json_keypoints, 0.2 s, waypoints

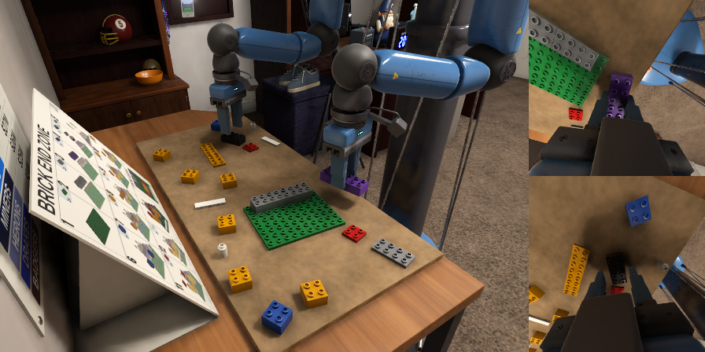R 425 -196 59, 0 0 -100, -89 -46 0, 43. L 349 172 59, 0 1 -100, -97 -26 0, 30. Base. Camera 776 605 446, -41 -74 -54, -86 51 -4
{"right": {"points": [425.0, -196.1, 179.5, 453.4, -180.8, 59.6, 397.2, -210.3, 59.3]}, "left": {"points": [349.0, 171.5, 179.5, 324.4, 165.7, 59.5, 373.2, 178.7, 59.5]}, "base": [0.0, 0.0, 0.000]}

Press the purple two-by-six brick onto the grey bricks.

{"right": {"points": [425.1, -195.9, 179.7, 453.5, -180.5, 59.9, 397.3, -210.1, 59.5]}, "left": {"points": [360.7, 167.4, 190.2, 351.1, 164.0, 70.2, 369.5, 172.2, 70.2]}}
